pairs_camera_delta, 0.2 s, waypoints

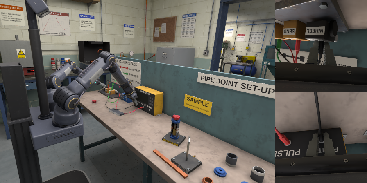R -14 106 1439, 39 75 54, -60 -24 76, 10. L -371 -65 1882, 85 46 25, -13 -27 95, 10. Base. Camera 1401, 3 -96 -28

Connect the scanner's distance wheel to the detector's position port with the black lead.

R: position x=+2 y=-1 z=+1 rotation rx=+0.4 ry=+0.1 rz=-0.4 grip=-10 | L: position x=-1 y=+1 z=+0 rotation rx=+0.0 ry=-0.1 rz=+0.4 grip=-10 | base forward=+0 left=+0 turn_left=+0.0
